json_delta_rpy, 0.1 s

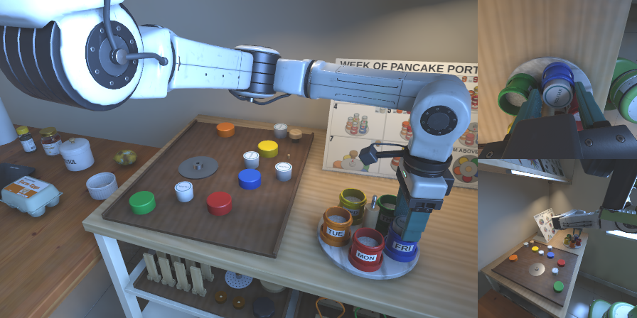R 579 -407 86, 0 0 -100, -99 -16 0, 53. Base. Camera 51 -287 531, 79 31 -54, 33 -94 -5

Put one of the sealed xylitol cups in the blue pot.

{"arm": {"grip": 0.60}}
